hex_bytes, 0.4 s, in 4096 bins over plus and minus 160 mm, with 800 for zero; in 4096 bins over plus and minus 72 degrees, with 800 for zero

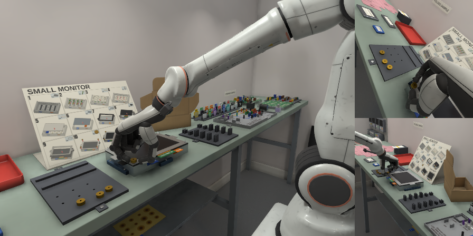R -137 299 602, -5 100 2, -98 -5 19, 11, tips 24 43 154, 25 90 156, 9 61 105, -14 57 94, -30 56 85. Base. Camera 339, 0 25 97, 100 2 0

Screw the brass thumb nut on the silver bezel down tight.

80A8178007F98225C3EB0800800800800800800800800800800800800800800800800800800
